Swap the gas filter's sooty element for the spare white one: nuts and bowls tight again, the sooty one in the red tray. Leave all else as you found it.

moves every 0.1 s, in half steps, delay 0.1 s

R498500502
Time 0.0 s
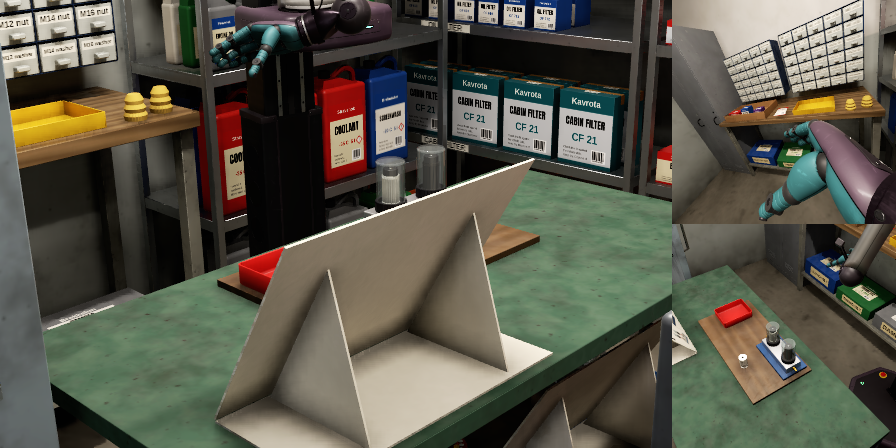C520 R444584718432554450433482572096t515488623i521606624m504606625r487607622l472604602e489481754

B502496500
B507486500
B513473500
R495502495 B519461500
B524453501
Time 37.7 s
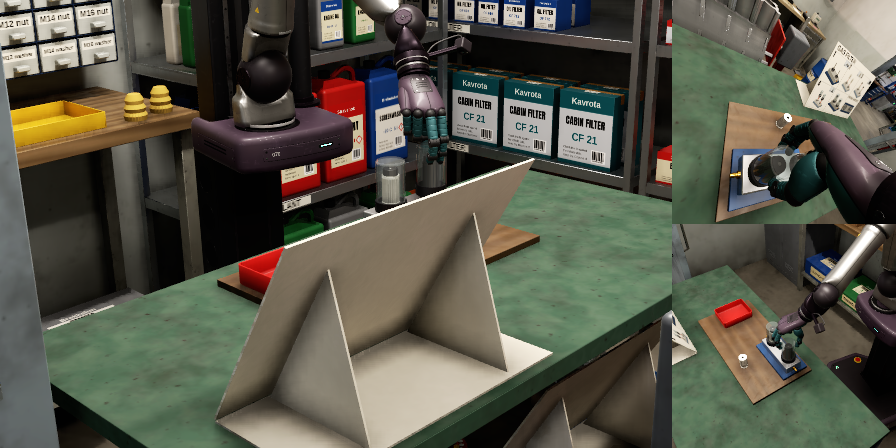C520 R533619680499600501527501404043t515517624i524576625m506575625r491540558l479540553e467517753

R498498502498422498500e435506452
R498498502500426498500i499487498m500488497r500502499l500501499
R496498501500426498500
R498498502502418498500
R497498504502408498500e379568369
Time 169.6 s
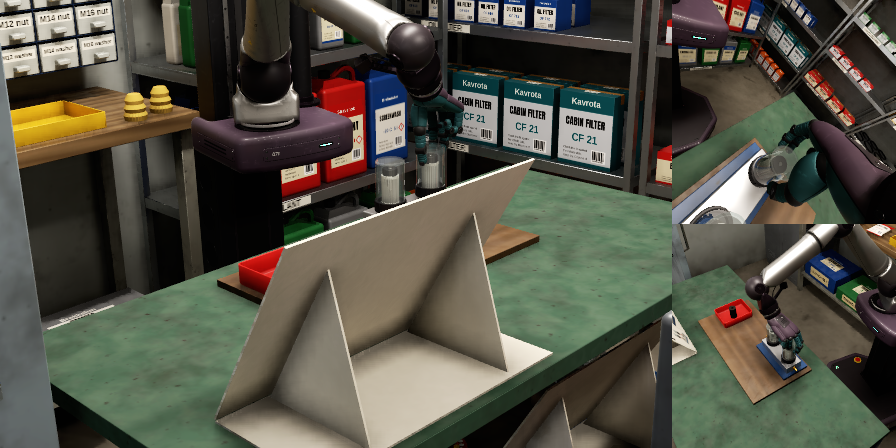C520 R532620680500600500545500589049t515514625i524578625m507579626r490540566l479539559e464538712

Rt500504500i500495500m500494500
R498500502500506500500t500501500i500499500m500499500
R498500502500544500500t501509498i499496499m500496498r500500499l500500499
R496500501500584500500t501517497i499493499m500492497r500500497l501500497
R496498501500616500500t502522496i499490498m499490497
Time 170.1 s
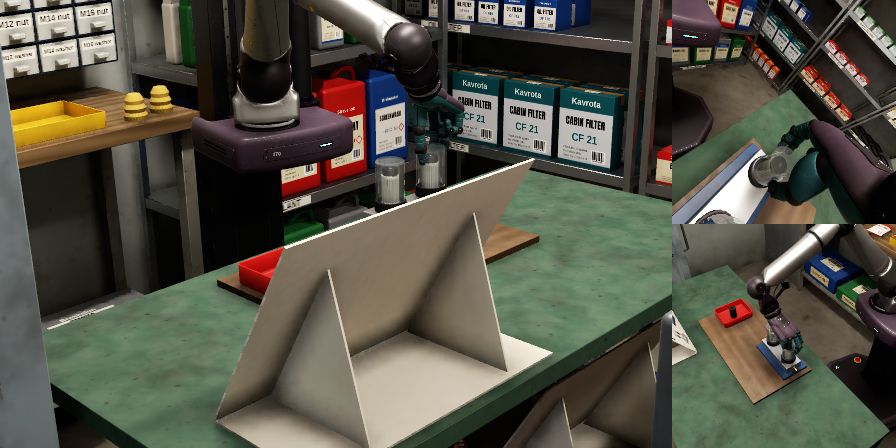C520 R533620681499600500555500583045t514516624i524576625m507576625r490540565l478539559e463537712

R496498501500630500500r500500497l501501497
R498498500498636498500t503522495i498488498m500488497r500500497l501501498e481428608
R498498500498638498500l500500498
R496498499498638500500r500500497l500500498
R496498499498634500500
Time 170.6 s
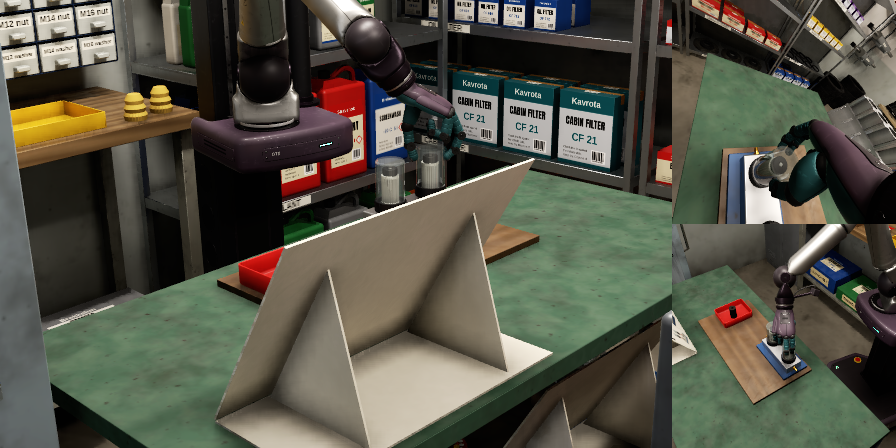C520 R533620681499600500600501506043t514517624i524575625m507576625r490540561l479540555e457524731

R496498501498614500500r500501497l500501498
R496498501498592498500
R496498501498576498500
R496498501498568500500t503522496r499501498l500501499
R496498501498566500500
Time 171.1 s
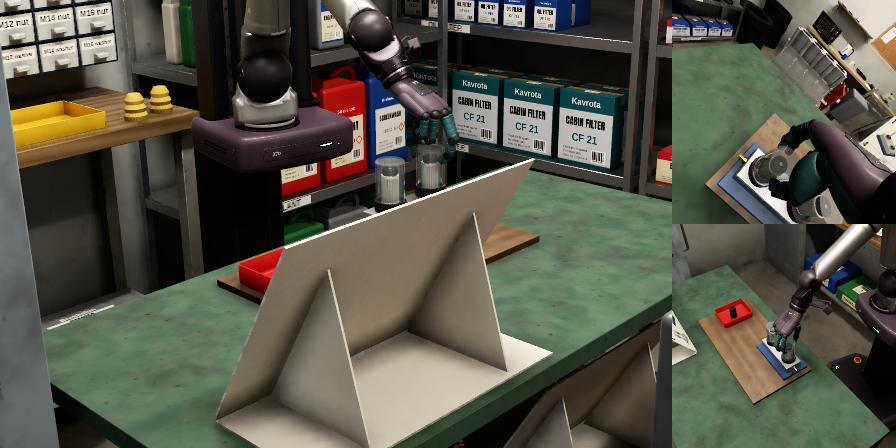C520 R533620681500600501578501438043t515517624i524575625m507576625r491541558l479541552e463517750

R496498501500564500500e550500553
R496498501500564500500e549502547
R496498501500564502500r500502499l500500499
R496500501500572502500
R496500501498586502500
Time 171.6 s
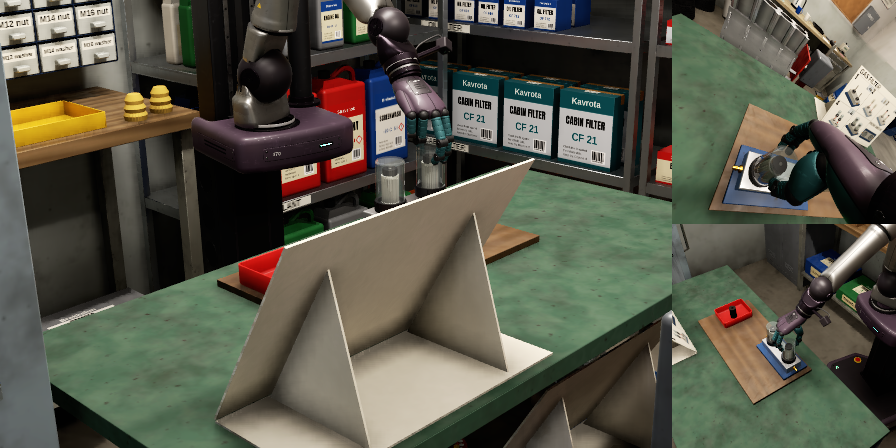C520 R533620681500600501542501409043t515518624i524576625m507576625r490543556l478541551e472516760

R496498501498598502500
R496498501498614502500
R496498499498624502500e611550527
R498498500500632502500
R498498502500634502500
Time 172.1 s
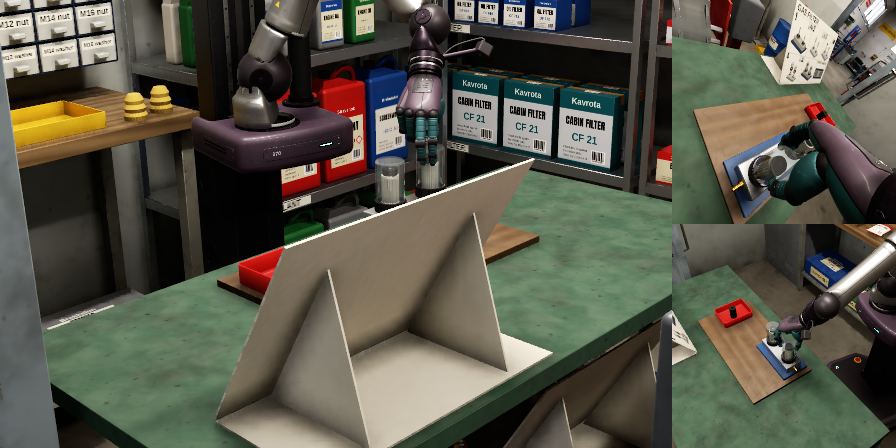C520 R532620680501600500468501405043t516517624i524575625m507575625r490543556l478541551e491522769

R498498502500636502500
R498498502500636502500
R498498502502636502500
R498498502502636500500
R498498502502636500500
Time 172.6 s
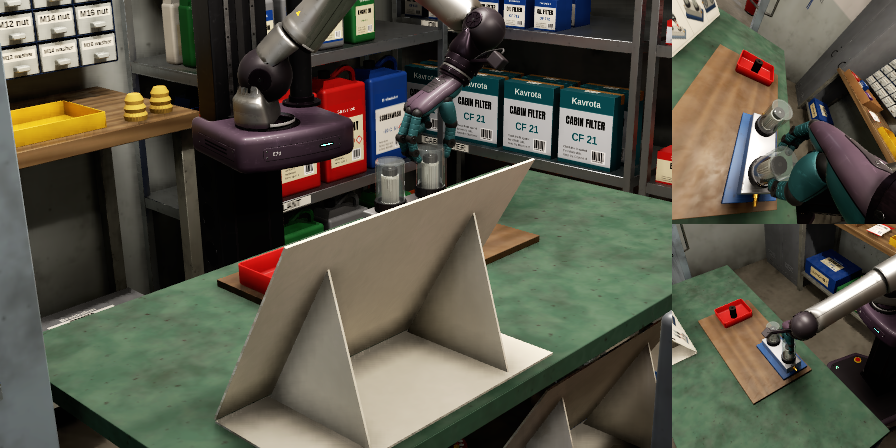C520 R532620681500600499404500473043t515517624i524575625m507575625r490543556l478541551e512537764

R498498502502628500500
R498498502504590501500
R498498500504550501500
hold
R498498502500506498500
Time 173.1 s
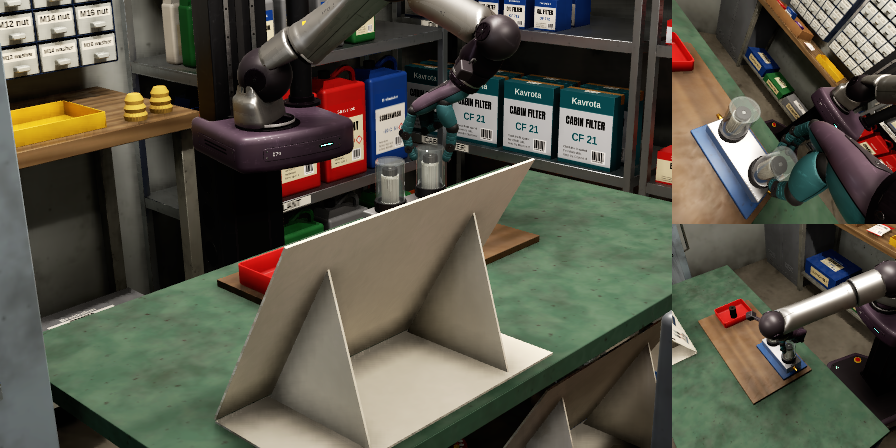C520 R532620681499600500409499540043t515517624i524575625m507575625r490543556l478541551e520549749

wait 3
R498498500500502500500t501512498i499494499m500495499
Rt499500500i500499500m500499500
R498498500500488500500t500498500i500502500m500502500
R498498502500464500500t500496500i500504500m500504500
R498498502500426500500t500494500i500507500m500507500r500499502l500499501
